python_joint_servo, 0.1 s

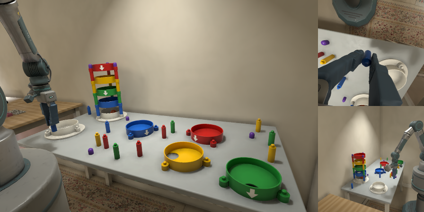R joints -40 24 125 -1 31 47, 366 273 129, 1 -1 -100, 11 99 -1, 20. Torso joints 94. Base. Camera -95 -518 397, 86 43 -28, 43 -90 -6
arm.servo_j([-0.689, 0.420, 2.176, -0.023, 0.542, 0.821])
arm.gripper.move(0.020)
torso.move(0.094)
base.move(0.000, 0.000, 0.000)

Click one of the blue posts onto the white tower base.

arm.servo_j([-0.751, 0.457, 2.180, -0.004, 0.501, 0.873])
arm.gripper.move(0.000)
